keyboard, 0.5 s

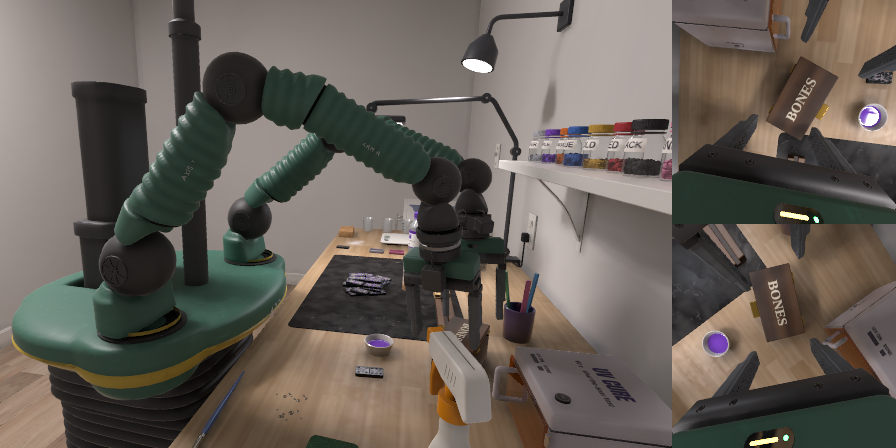R 190 311 620, 15 98 11, 83 -7 -55, 87. L 274 318 731, 4 99 -16, -95 8 29, 87. Base. Camera 407, 0 20 98, 100 -2 0

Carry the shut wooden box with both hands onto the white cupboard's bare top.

R> d16 f8 w5 L> d9 f2 w9 i3 e15
